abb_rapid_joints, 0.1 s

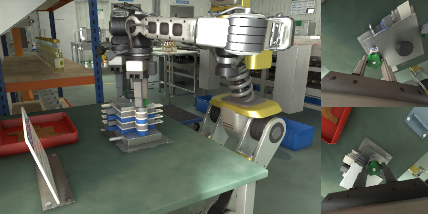R joints 107 24 -107 97 -76 79 112, 440 -71 133, 0 0 -100, -69 -72 0, 40. L joints 90 28 -86 97 91 -94 -155, 445 85 133, 0 0 -100, -69 -72 0, 40. Torso joints 382. Base. Camera 779 773 328, -48 -83 -27, -86 50 -1
T_ROB_R: MoveAbsJ [107.1,24.2,-107.0,96.7,-75.7,79.0,112.4], vmax, fine, tool0;
T_ROB_R: g_MoveTo 40.3;
T_ROB_L: MoveAbsJ [90.4,28.3,-85.8,96.5,91.0,-94.3,-155.3], vmax, fine, tool0;
T_ROB_L: g_MoveTo 39.9;
Set_torso [382.1];
Set_base [0.0,0.0,0.0];

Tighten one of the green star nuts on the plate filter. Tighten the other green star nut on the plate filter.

T_ROB_R: MoveAbsJ [107.1,24.3,-107.0,96.6,-75.7,78.6,113.0], vmax, fine, tool0;
T_ROB_R: g_MoveTo 28.7;
T_ROB_L: MoveAbsJ [90.3,28.3,-85.8,96.3,90.8,-94.2,-156.6], vmax, fine, tool0;
T_ROB_L: g_MoveTo 28.8;
Set_base [0.1,0.0,0.0];
